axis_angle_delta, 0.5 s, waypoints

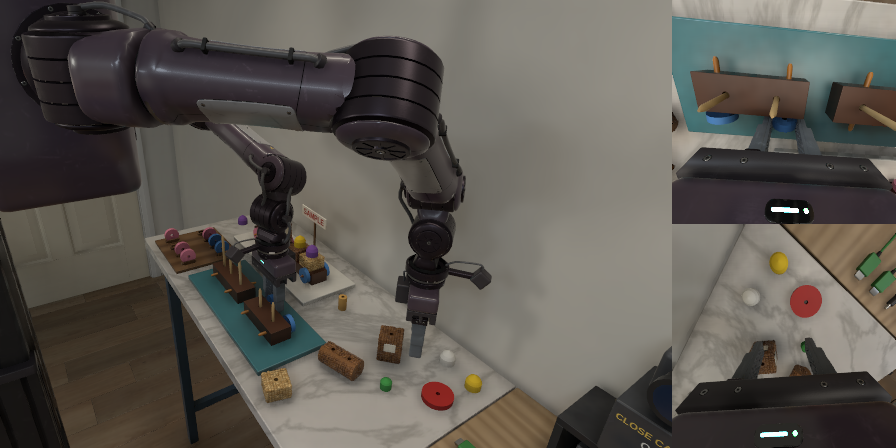R 500 -333 87, 0 0 -100, -73 -69 0, 57. L 370 -39 33, 0 -1 -100, -1 100 -1, 31. Base. Camera 10 -756 604, 53 73 -43, 82 -57 4

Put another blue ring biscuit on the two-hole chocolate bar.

right position: 0.0 0.0 0.0
left position: -0.2 0.1 0.0; rotation: 0.81 -0.58 0.06 0.5; gripper: 5.0
base: 0.0 0.0 0.0
